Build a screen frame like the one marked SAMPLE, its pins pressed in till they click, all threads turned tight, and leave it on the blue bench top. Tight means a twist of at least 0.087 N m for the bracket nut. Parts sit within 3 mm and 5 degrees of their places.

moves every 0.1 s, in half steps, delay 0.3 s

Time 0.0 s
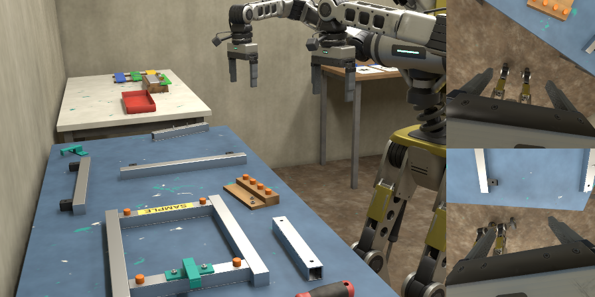C518 R516581661500600500450500586110e565524714 L569575572500600500449500586110e619534522

hold
B502500497
B506500489
B511500477
B517499465
R499500502 L497500501 B522499455
B527499446
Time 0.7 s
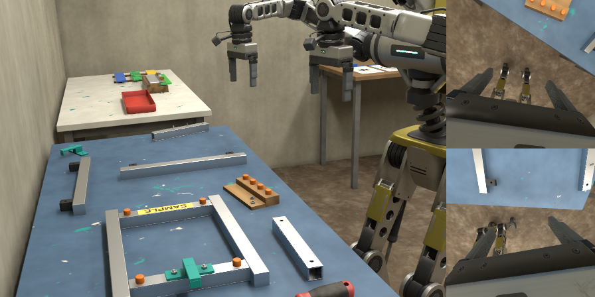C518 R516581663500600500451500587110e566524715 L567575573500600500451500587110e617534522

R499502502 B531499437
L499500502 B534498430
R499502502 B536497426
R501500503 B538497423
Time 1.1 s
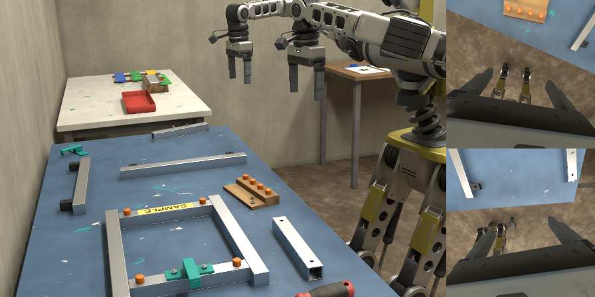C518 R513581681500600500467500594110e572525724 L548575583500600500466500594110e588534525

B539497420
B539497420
B537497422
B536497426
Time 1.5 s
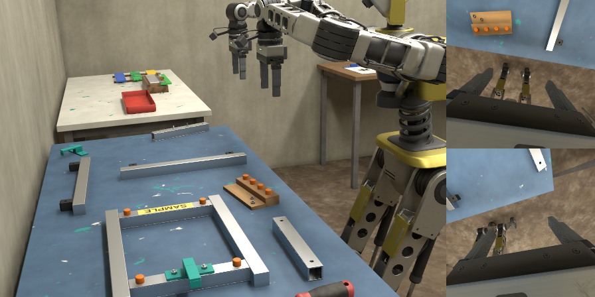C518 R515581702500600500486500599110e579525731 L529575599500600500486500599110e562534532

B533498431
B530498438
B526499447
R500500500 B522499456
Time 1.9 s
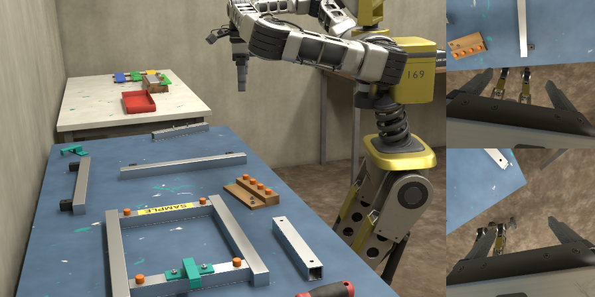C518 R522581728500600500511500599110e593525741 L510575625500600500511500599110e521534555

L501500498 B516500466
R499498497 B511500477
B505500489
R499498497 L499500497
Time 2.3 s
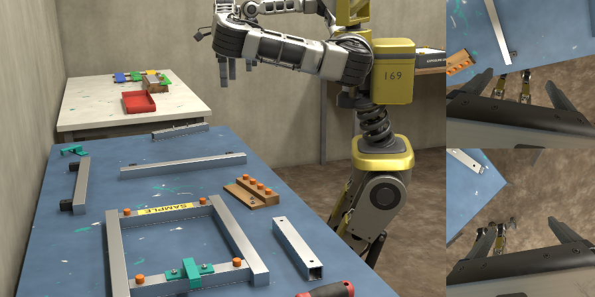C518 R528581740500600500524500597110e600525743 L503575639500600500524500597110e506534567

hold
L501500498
hold
hold
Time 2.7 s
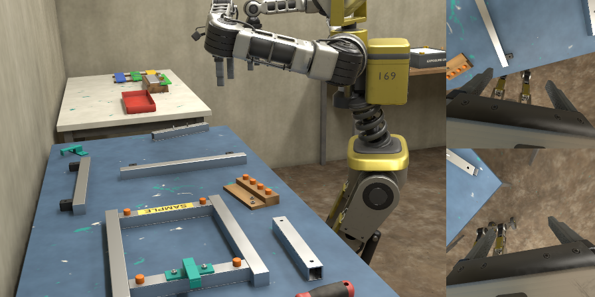C518 R530581743500600500527500596110e602524744 L502575642500600500527500596110e501534571

L499516496500496500460
L497536489500492500460
L497568476500486500461
L495594465500478500500
L492610451500468500500
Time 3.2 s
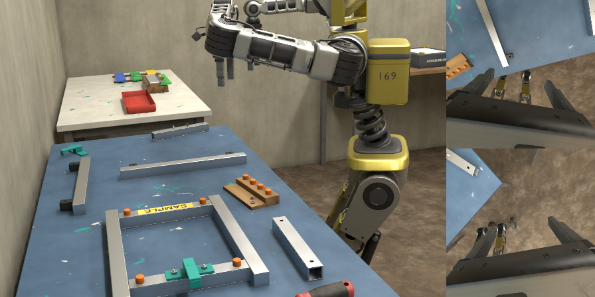C518 R530581742500600500527500596110e602524744 L502578641500600500525500597075e501536570

L492610441500462500500
L492596434500458500500
L491578436500458500500
L492552451500468500500
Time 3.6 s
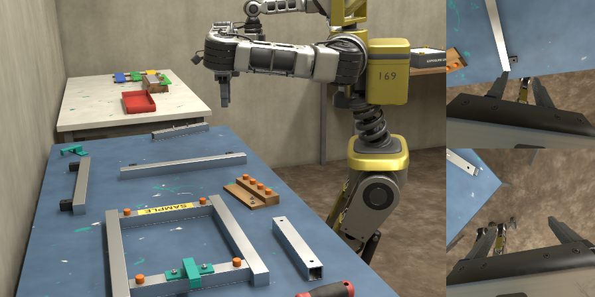C518 R530581742500600500527500596110e602524744 L501595634500600500510500600051e500544562

L495530469500480500500
L499512485500490500500
hold
hold
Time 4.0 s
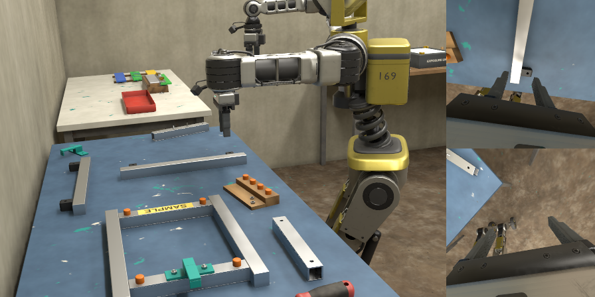C518 R530581742500600500527500596110e602524744 L499612621500600500480500598051e502553548

hold
hold
L484504497
L465512491
L438524484
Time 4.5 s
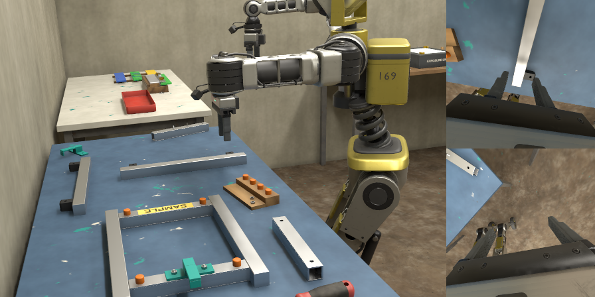C518 R530581742500600500527500596110e602524744 L499613620500600500477500597051e502554548

L414532479e501508496
L399538476
L397542475
L420548481500498500500
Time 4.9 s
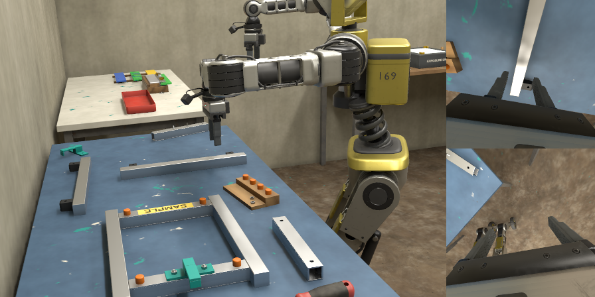C518 R530581742500600500527500596110e602524744 L487618617500600500477500597051e502555547

L447550487
L472548495
L486538498
L496522499
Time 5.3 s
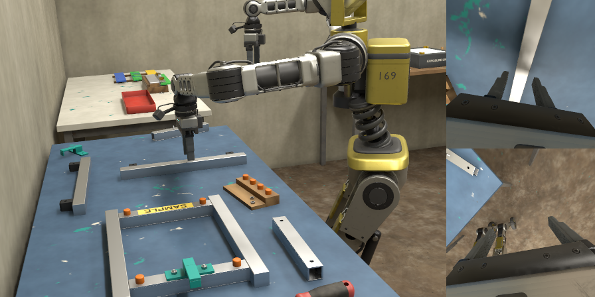C518 R530581742500600500527500596110e602524744 L470628612501600500476500597051e502560549

L498508499499500502460
L500500500499500502460
L500498500500500500460
L500498500502500501490
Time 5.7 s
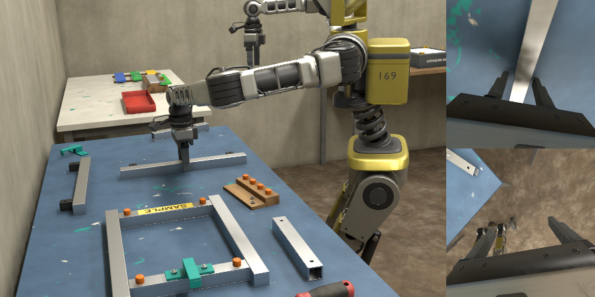C518 R530581742500600500527500596110e602524744 L468633612500600500476500597046e502562550

L500498500500500500490
L500498500500500500490
hold
hold
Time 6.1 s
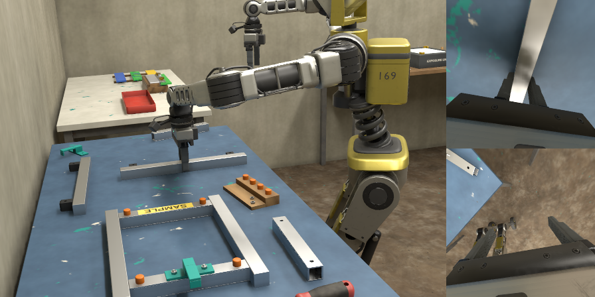C518 R530581742500600500527500596110e602524744 L468633612500600500476500597030e502562550

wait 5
L502496501
hold
hold
hold
L500484500
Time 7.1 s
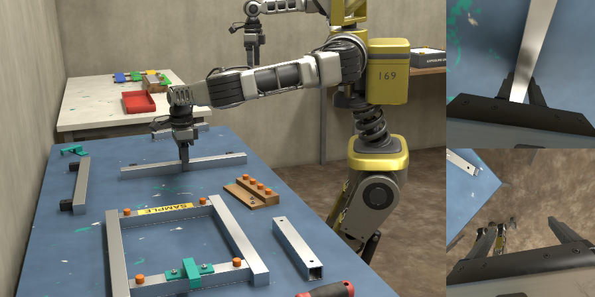C518 R530581742500600500527500596110e602524744 L468633612500600500476500597030e502562550

L500464500
L503436503500496500500
L510416507500490500500
L524428516500472500500
L541454524500456500500
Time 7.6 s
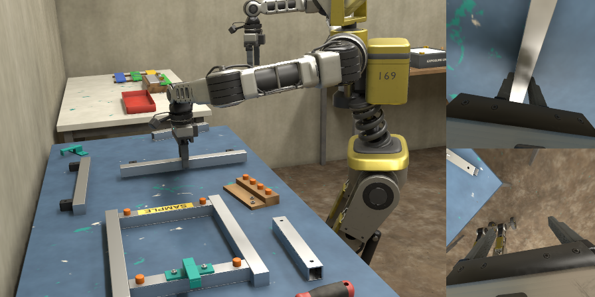C518 R529581742500600500527500596110e602524744 L468628612500600500476500597030e502559549

L555480530500442500500
L560490536500436500500
L564498537501432498500e495494517
L564498537501430498500e496494520
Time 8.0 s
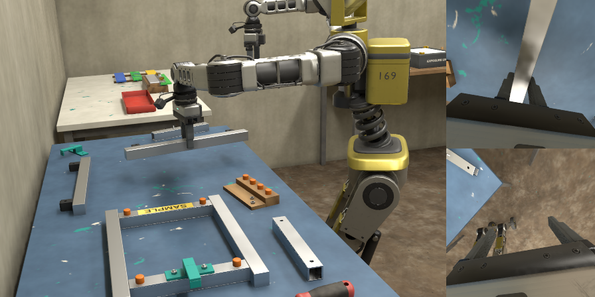C518 R530581742500600500527500596110e602524744 L474615616499600500453500588030e501555549

L564498537500430500500e495498523
L564498537500430500500e496500526
L564500537500430500500e495500528
L562500535500432500500e494500532
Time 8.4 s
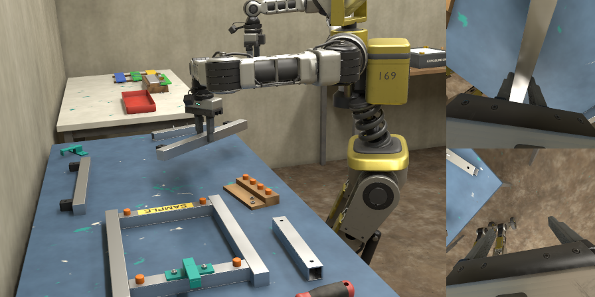C518 R530581742500600500527500596110e602524744 L488615624500600500415500553030e500554554

L560500534500434500500e496502532
L555504530503440499500e498504533
L539528523503458499500
L523552514500474500500
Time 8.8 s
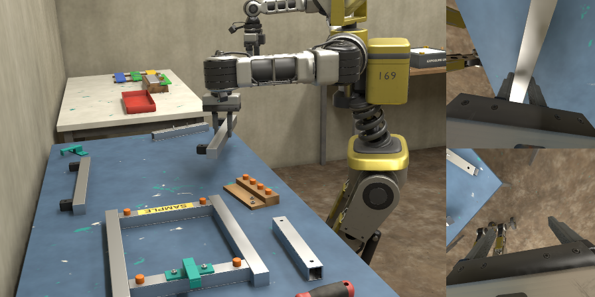C518 R530581742500600500527500596110e602524744 L501615631500600499400500505030e499554561

L511564506
L504560501500496500500
L501548498
L498532499
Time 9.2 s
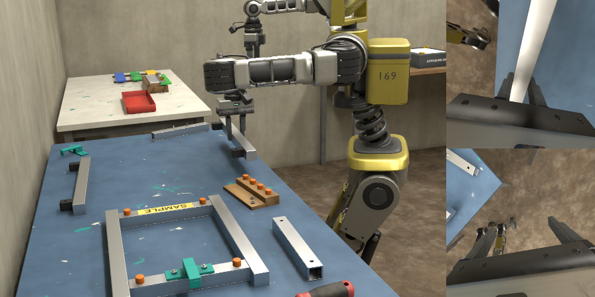C518 R530581742500600500527500596110e602524744 L508621635500600500402500478030e499557564

L500514500
L500502500
L500498500
hold
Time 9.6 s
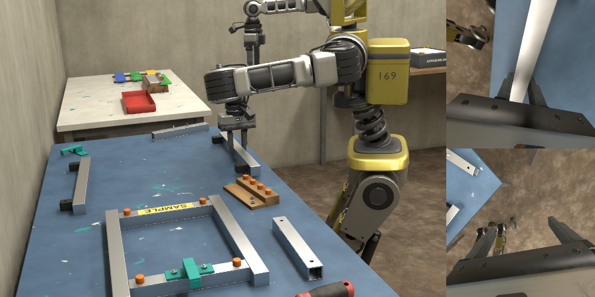C518 R530581742500600500527500596110e602524744 L509632636500600500403500476030e500563565

hold
hold
hold
L500500500500500500520
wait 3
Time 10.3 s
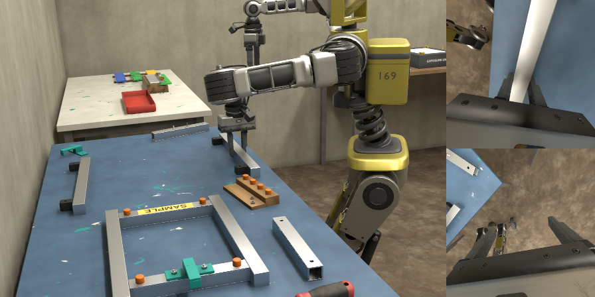C518 R530581742500600500527500596110e602524744 L509633636500600500403500476030e500564566

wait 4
L500502500
hold
hold
hold
L500482500
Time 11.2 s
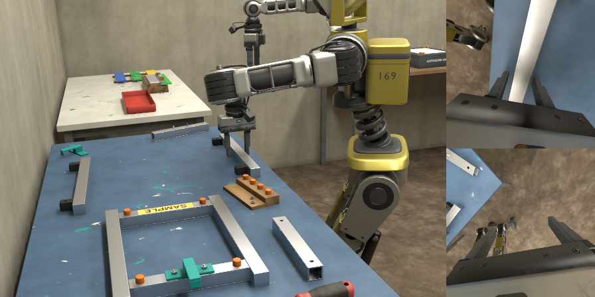C518 R530581742500600500527500596110e602524744 L509633636500600500403500476050e500564566

L501462498
L499438485
L498428466
L495444429
L494474395
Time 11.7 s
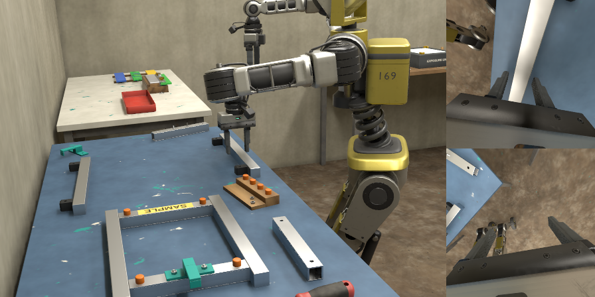C518 R530581742500600500527500596110e602524744 L509628635500600500403500476050e499560564

L492492375500502500500
L493498370e548488370
L498500369
L502500370
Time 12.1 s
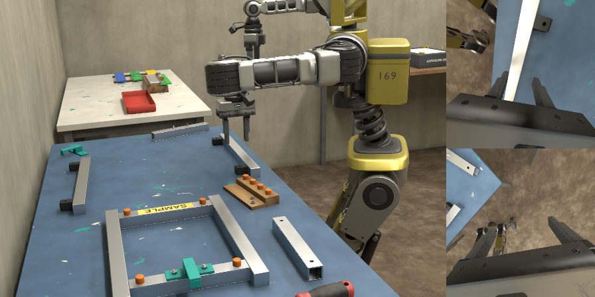C518 R530581742500600500527500596110e602524744 L508618618500600500403500476050e503556543

L504500369
L506500370498502499500
L512500370
L516500371
